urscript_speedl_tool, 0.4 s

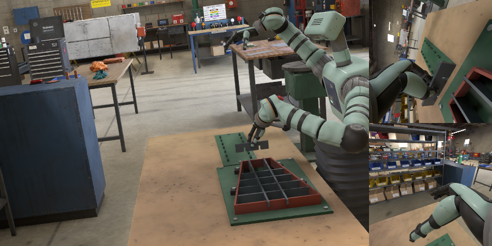R 187 214 1967, -57 67 -48, -71 -10 69, 81, tips 13 -10 103, 18 89 104, 3 90 105. L 186 548 1664, -44 90 4, 2 6 -100, 1, tips 12 -32 104, 18 -45 106, 3 -46 105. Base. Camera 646, -3 25 97, 99 13 0

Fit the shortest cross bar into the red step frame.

speedl(in_tool([0.000, 0.000, 0.000, 0.00, 0.00, 0.00]), a=5) # right
rq_move(0) # right
set_thumb([0.000, 0.000, 0.000]) # right
set_index([0.000, 0.000, 0.000]) # right
set_middle([0.000, 0.000, 0.000]) # right
speedl(in_tool([0.028, 0.186, 0.006, 0.00, 0.00, 0.01]), a=5) # left
rq_move(255) # left
set_thumb([-0.001, 0.003, 0.002]) # left
set_index([0.001, 0.002, -0.002]) # left
set_middle([0.000, 0.000, 0.000]) # left
set_base([0.000, 0.000, 0.000])
